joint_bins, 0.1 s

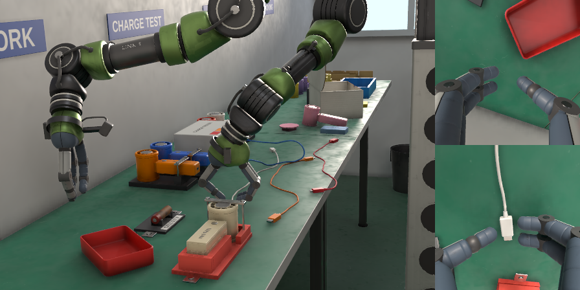R joints -66 8 59 -42 -48 -105, 309 153 819, 0 -1 -100, -97 -25 0, 24, tips 0 -21 129, 12 20 130, -12 20 130. L joints 14 20 60 -40 -86 -80, 535 410 916, -1 -1 -100, -34 94 0, 24, tips 0 21 146, 12 -20 146, -12 -21 147. Torso joints 835. Base. Camera -116 1325 1263, 35 -90 -24, -94 -35 -5

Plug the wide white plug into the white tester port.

128 129 123 124 131 133 48 128 128 128 128 128 128 128 128 128 128 128 128 128 128 128 50 128 128 128 128 128 128 128 128 128 128 128 128 128
